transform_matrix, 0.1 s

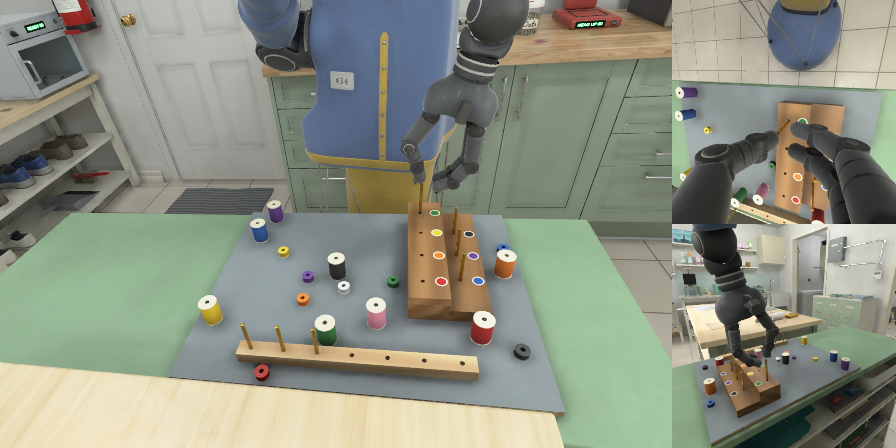R 473 212 147, 5 -27 -96, -16 95 -27, 12, tips 0 -18 176, 15 17 178, -15 16 178. Camera 1080 271 509, -73 -30 -61, -32 94 -9
matrix: -0.986 -0.160 0.048 0.473 -0.167 0.948 -0.271 0.212 -0.002 -0.275 -0.961 0.147; gripper: 0.012; thumb: 0.000 -0.018 0.176; index: 0.015 0.017 0.178; middle: -0.015 0.016 0.178

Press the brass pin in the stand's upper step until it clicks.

matrix: -0.985 -0.163 0.054 0.470 -0.172 0.941 -0.291 0.218 -0.004 -0.296 -0.955 0.144; gripper: 0.013; thumb: 0.000 -0.019 0.176; index: 0.015 0.018 0.178; middle: -0.015 0.016 0.177
